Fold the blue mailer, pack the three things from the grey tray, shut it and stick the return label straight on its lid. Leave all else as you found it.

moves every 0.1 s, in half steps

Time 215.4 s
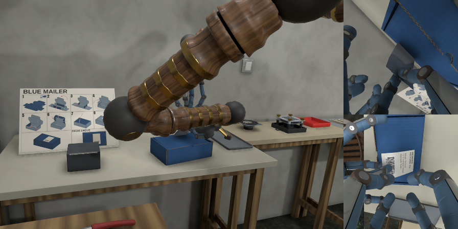C514 R520564528505600492526507596041t500470679i531500678m500531679r470500678e610450518 L522584514455544578522590462000t500506677i616500677m500492678r385500677e473544395

L507528485492502495500
L508526486490500495500
L507526489490500495500
L507526489489500493500
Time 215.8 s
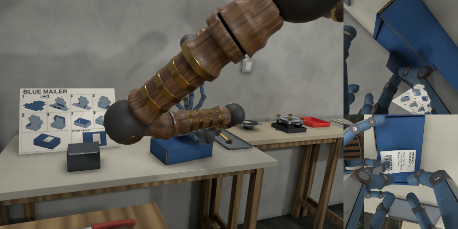C514 R520564528505600492526507596041t500470679i531500678m500531679r470500678e610450518 L523590511457551574525586455000t500506677i616500677m500492678r385500677e474546393

L505518492
L503508497497500499500
hold
hold
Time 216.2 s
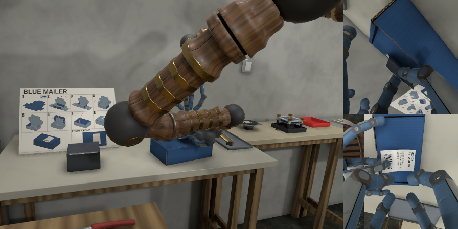C514 R520564528505600492526507596041t500470679i531500678m500531679r470500678e610450518 L523592511458553573527585454000t500506677i616500677m500492678r385500677e474547392

R501504497
R497534492494500496500e475540496
R491568488486500492500e459576494
R489586487484500491500e452596490
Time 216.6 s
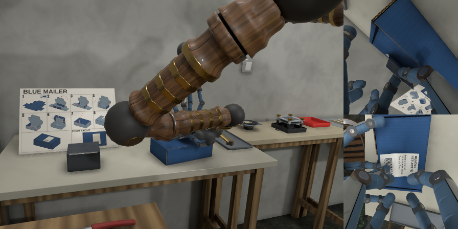C514 R518574526509598485527512596041t500470679i531500678m500531679r470500678e606457518 L524592511458553573527584454000t500506677i616500677m500492678r385500677e474547392

R489586487484500491500e453596483
R491578486487500494500 L500498500497500499500e496494508
R496566489492500495500 L501498502497500497500e496492508
R500550494 L500498504495500498500
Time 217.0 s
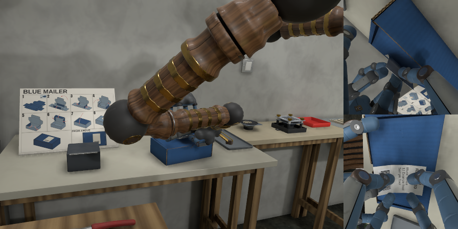C514 R516590524514596476528520594041t500470679i531500678m500531679r470500678e598475514 L523593511458556572528583452000t500506677i616500677m500492678r385500677e474546393

R502538495503500501500 L500500504494500496500
R505526496514500510500e514506510 L500500504494500496500
R507518495527500516500e538482522 L500500504495500498500
R508518493530500519500e534470522 Lt500492495m500524483
